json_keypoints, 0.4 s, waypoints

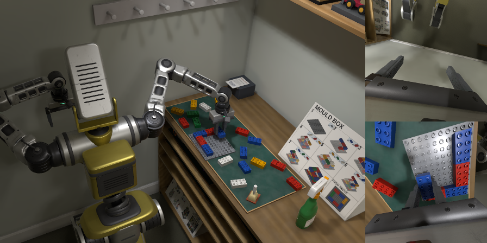R 84 -588 63, 0 0 -100, 6 100 0, 31. L 333 73 175, 0 0 -100, 0 100 0, 110. Base. Camera -1031 236 1216, 68 -38 -63, -46 -89 3
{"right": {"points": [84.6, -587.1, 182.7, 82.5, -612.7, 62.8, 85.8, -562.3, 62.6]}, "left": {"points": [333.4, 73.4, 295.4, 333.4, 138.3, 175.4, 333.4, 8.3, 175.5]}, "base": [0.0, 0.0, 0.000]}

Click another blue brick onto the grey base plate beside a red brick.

{"right": {"points": [84.1, -587.1, 166.6, 82.3, -607.8, 46.7, 84.9, -567.2, 46.5]}}
